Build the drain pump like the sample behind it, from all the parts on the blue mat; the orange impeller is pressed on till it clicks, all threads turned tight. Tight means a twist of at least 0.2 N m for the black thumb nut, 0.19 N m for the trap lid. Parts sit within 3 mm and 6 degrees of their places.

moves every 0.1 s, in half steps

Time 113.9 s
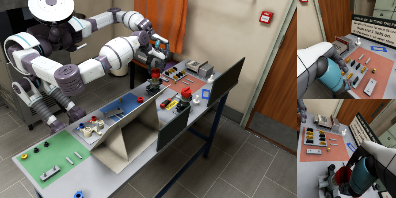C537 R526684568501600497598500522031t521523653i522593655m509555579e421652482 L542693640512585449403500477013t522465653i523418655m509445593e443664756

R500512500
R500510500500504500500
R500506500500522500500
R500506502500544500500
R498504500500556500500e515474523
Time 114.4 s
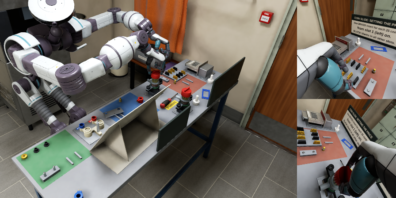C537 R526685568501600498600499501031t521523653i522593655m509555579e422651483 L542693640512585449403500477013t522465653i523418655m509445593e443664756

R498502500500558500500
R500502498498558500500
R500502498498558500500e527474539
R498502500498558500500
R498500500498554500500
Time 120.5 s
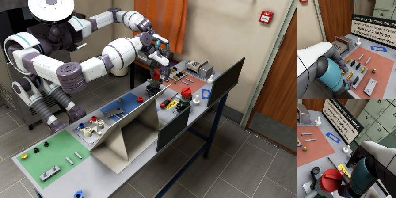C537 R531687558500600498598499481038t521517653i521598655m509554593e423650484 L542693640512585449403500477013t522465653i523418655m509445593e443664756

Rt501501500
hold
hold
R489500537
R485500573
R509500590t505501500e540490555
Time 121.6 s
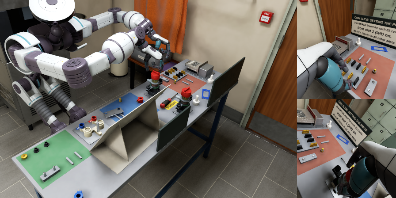C537 R522687576501600498598498481035t525521653i522599655m509554593e427647489 L542693640512585449403500477013t522465653i523418655m509445593e443664756

R484502415t497497500
R473504420i498489499e451504441
R518500441i499487500e481504477
R577496468i500490500e524500528
R568500521i500498500
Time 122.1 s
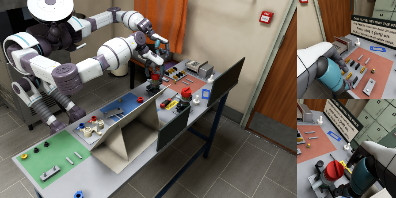C537 R524686559501600499598499481037t522518653i521597654m509554593e421649482 L542692639512585449403500477013t522465653i523418655m509445593e443663756

R524508566i500502500
R518504584
R527502582t509508501e544492562
R480504561t508514501i500501500e515490523
R421504533t504512500e483494477
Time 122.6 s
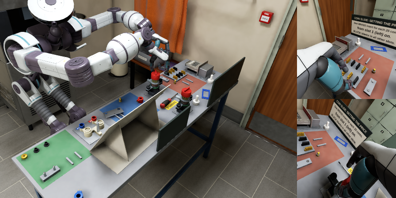C537 R530687577500600498598500481039t522516653i521598654m509554593e430648494 L542693641512585449403500477013t522465653i523418655m509445593e443664756

R432500477t500503500e465500452
R477494431t498499500e463504451
R484500415e455510442
R471502418t499498500i498490500e451506441
R517500437i498487500e481504477
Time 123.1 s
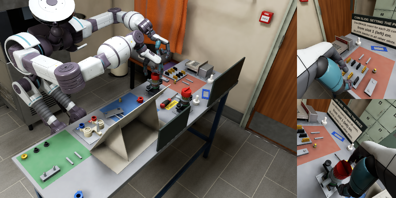C537 R520688564501600498598499481040t522519653i521605655m509554593e420649480 L543694640512585449403499477013t522465653i523418655m509445593e443664756

R577494466i500488500e521504524
R568502521i500498500e540502547
R519508563498494500500i500502500e530498537
R482500559500460498500e500508498
R470498533500428500500t510501501i500498500e477514470
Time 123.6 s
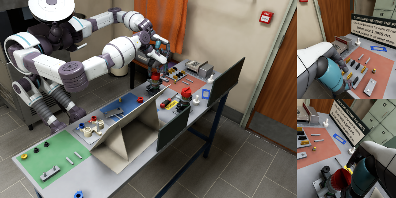C537 R528688568500600498600500492042t515513653i521597655m509554593e424650485 L543694640512585449403500477013t522465653i523418655m509445593e443664755

R483496506502442500500i500495500e475510468
R496502499502474500500e489504486
Rt500502500i500499500
R500502502500502500500t501508499i501494499m500500498
R498500500500526500500t501516499i502487498m500499496
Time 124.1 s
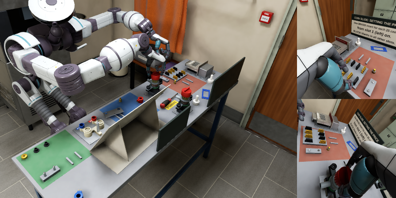C537 R526688569500600498598500518036t521517653i521593655m509554592e421651482 L542693640512585449403500477013t522465653i523418655m509445593e443664756

R498498498500554500500t502520497i503481496
R498498500500570500500i502482497m500500496e521464532
R500498500500574498500t504517497i502480496m500500496
R500498500498574498500m500500496
R498498498498570500500t507517498m500500496e534472556
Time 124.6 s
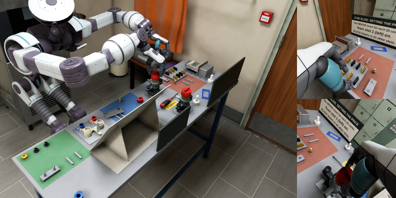C537 R526688569501600499593499463029t514523652i524591655m509554586e427645490 L542693640512585449403500477013t522465653i523418655m509445593e443664756

R498498498498548500500t512517498i500481496m500500496
R495498495496524501500
R494498489m500500497
hold
R494498491t507513498i500485497m500501498
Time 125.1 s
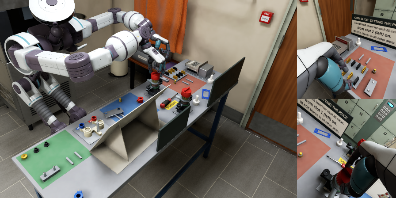C537 R526688570500600499584499446029t519523653i525591655m509554581e430642495 L542693641512585449403500477013t522465653i523418655m509445593e443664756

R497498496500504500500t502505499i499494499m500500501
R502498502500502500500t499500500i499500500
R502498502t499500500i499501500
R500496500t501500500
Rt501500500i500501500
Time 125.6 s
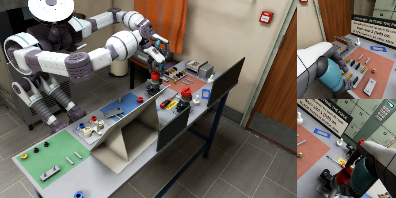C537 R527687570500600499584499445032t518521653i525593655m509554582e430642496 L542693640512585449403500477013t522465653i523418655m509445593e443664755

R500496500t501498500i500503500
R500484500500500500500t501494500i499507500m500500503
R498468500t503492500i498509500m500500507
R494448499t503494501i498506500m500500508
R485432499t502498501i498503500m500501507e490462500
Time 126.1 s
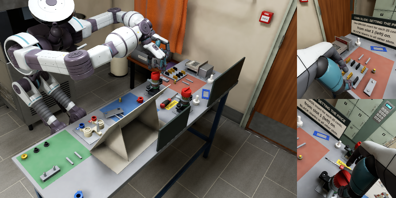C537 R526679570500600499584499445044t520513653i523602655m509553589e430639497 L542693640512585449403500477013t522465653i523418655m509445593e443664756

R461422498e480452490
R434426495i499500500m500501503e468452476
R417438493
R414448491500500500500
R431464494
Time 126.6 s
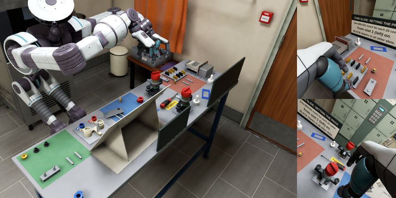C537 R508662569502600499584498445044t521514654i522602655m509555593e422629490 L542693640512585449403500477013t522465653i523418655m509445593e443664756

R452474496
R475486497
hold
hold
hold
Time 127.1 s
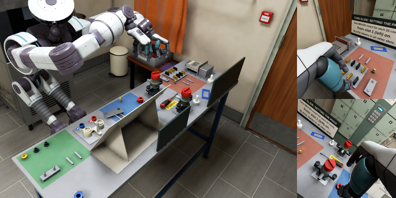C537 R503660568501600499584498445044t521514654i522602655m509555593e419627487 L542693640512585449403500477013t522465653i523418655m509445593e443664756

hold
R498500500
hold
hold
hold
hold
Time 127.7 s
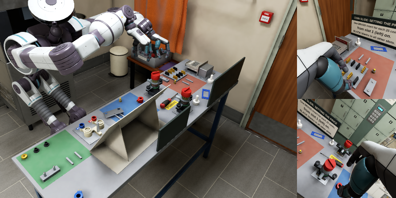C537 R503660568501600499584499445044t521514654i522602655m509555593e419627487 L542693640512585449403500477013t522465653i523418655m509445593e443664756

hold
hold
hold
hold
hold
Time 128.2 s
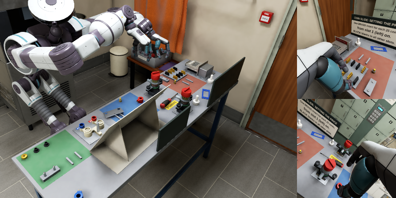C537 R503660568501600499584499445044t521514654i522602655m509555593e419627487 L542693640512585449403500477013t522465653i523418655m509445593e443664756

done
